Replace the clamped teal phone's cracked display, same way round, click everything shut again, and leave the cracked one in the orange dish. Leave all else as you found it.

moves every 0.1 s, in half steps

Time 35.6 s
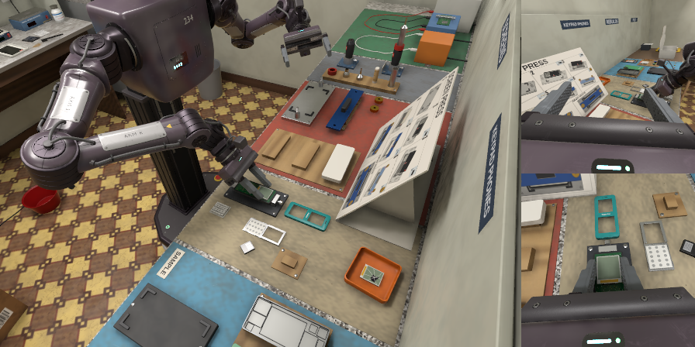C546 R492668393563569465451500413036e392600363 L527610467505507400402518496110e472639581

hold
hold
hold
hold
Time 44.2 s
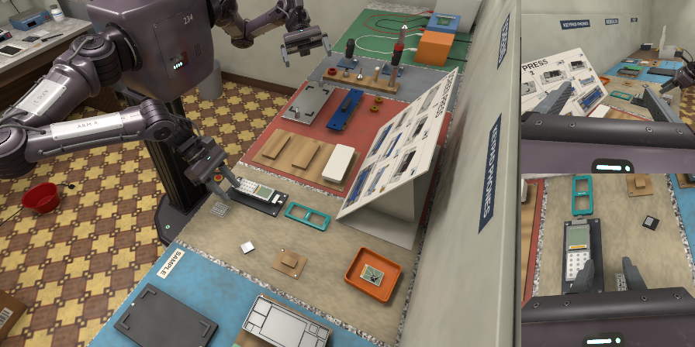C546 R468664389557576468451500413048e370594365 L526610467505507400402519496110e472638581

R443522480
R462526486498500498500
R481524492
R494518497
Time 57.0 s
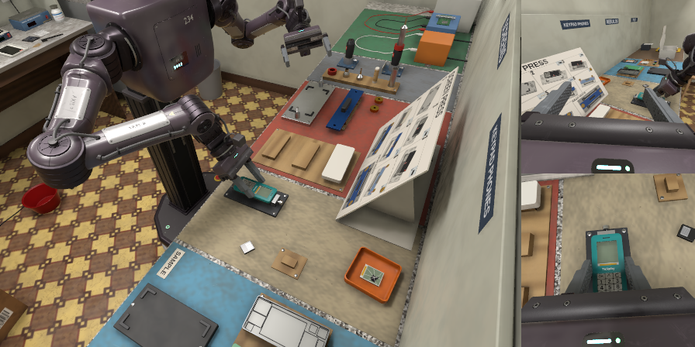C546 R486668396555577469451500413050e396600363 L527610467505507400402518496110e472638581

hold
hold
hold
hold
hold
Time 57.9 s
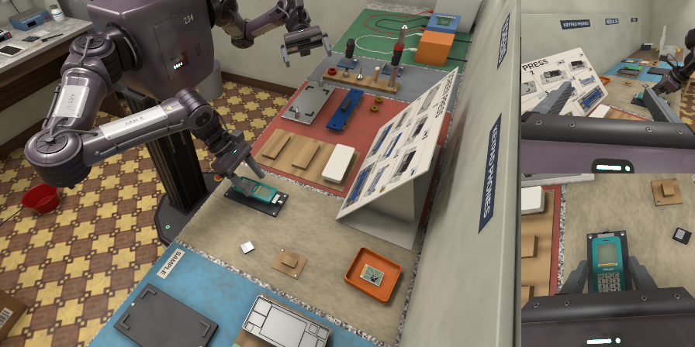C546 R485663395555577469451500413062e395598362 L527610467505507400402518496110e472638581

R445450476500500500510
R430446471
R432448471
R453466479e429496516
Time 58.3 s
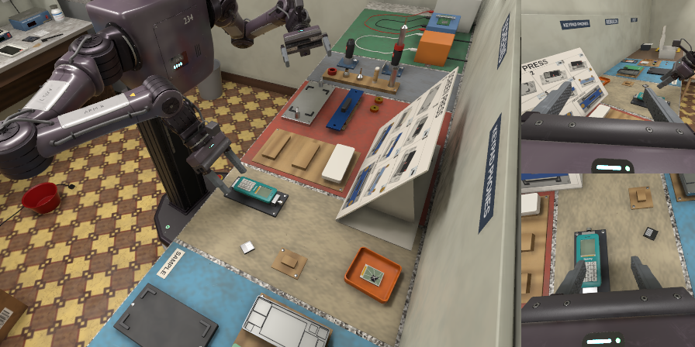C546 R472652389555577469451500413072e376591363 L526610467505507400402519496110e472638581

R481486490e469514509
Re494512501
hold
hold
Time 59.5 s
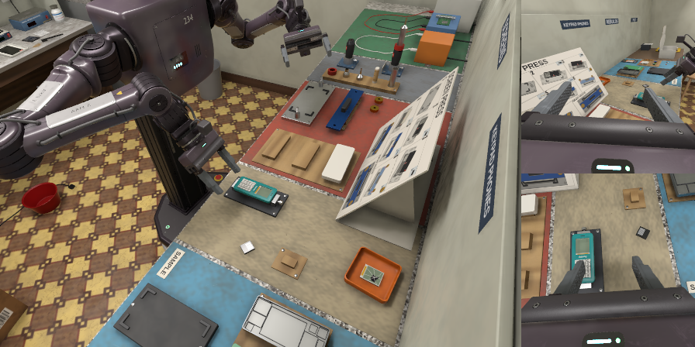C546 R469650388555577469451500413072e372593365 L527610467505507400402518496110e472638581

hold
hold
hold
hold
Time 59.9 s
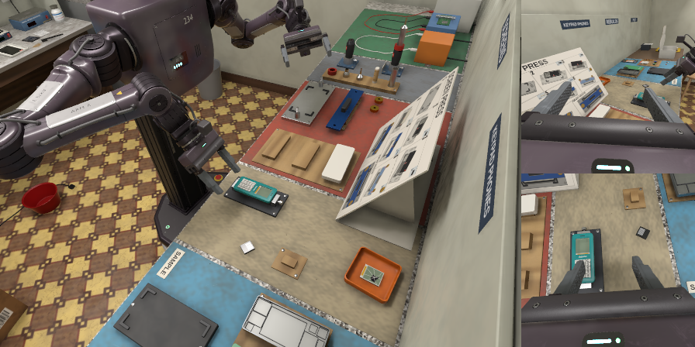C546 R469650388555577469451500413072e372593365 L527610467505507400402519496110e472638581

done
